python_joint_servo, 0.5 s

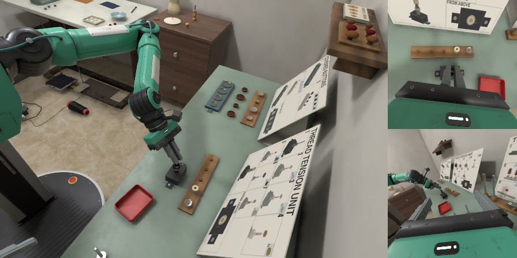R joints 43 47 -52 117 -74 24 -32, 551 -38 207, 30 95 -7, 94 -30 -17, 110. L joints 49 81 -61 130 -134 62 58, 528 379 102, 62 0 -79, 1 -100 0, 8. Torso joints 536. Camera 795 40 695, -37 59 -72, 79 60 8
right.servo_j([0.752, 0.814, -0.905, 2.050, -1.297, 0.413, -0.556])
right.gripper.move(0.110)
left.servo_j([0.863, 1.409, -1.064, 2.277, -2.331, 1.084, 1.015])
left.gripper.move(0.008)
torso.move(0.536)

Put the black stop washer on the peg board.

left.servo_j([0.852, 1.405, -1.070, 2.270, -2.346, 1.073, 1.020])
left.gripper.move(0.034)
